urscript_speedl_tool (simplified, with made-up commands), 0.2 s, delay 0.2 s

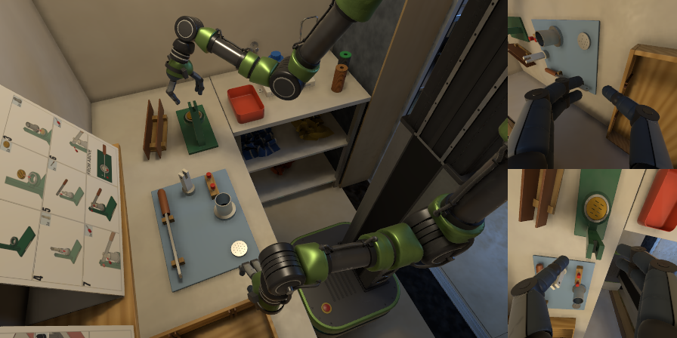R -254 719 885, 5 100 4, 80 -6 60, 69, tips 0 -44 146, 12 43 146, -12 43 147. L -29 795 248, -37 80 46, 22 56 -80, 28, tips 0 23 145, 12 -22 147, -12 -22 147. Base. Camera 993, -2 80 60, 100 2 0

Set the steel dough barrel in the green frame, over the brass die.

right: speedl(in_tool([-0.221, -0.150, 0.076, -0.03, 0.07, -0.98]), a=5)
right: rq_move(114)
right: set_thumb([0.000, 0.000, 0.000])
right: set_index([0.000, 0.000, 0.000])
right: set_middle([0.000, 0.000, 0.000])
left: speedl(in_tool([0.000, 0.000, 0.000, 0.00, 0.00, 0.00]), a=5)
left: rq_move(197)
left: set_thumb([0.000, 0.000, 0.000])
left: set_index([0.000, 0.000, 0.000])
left: set_middle([0.000, 0.000, 0.000])
set_base([0.000, 0.000, 0.00])
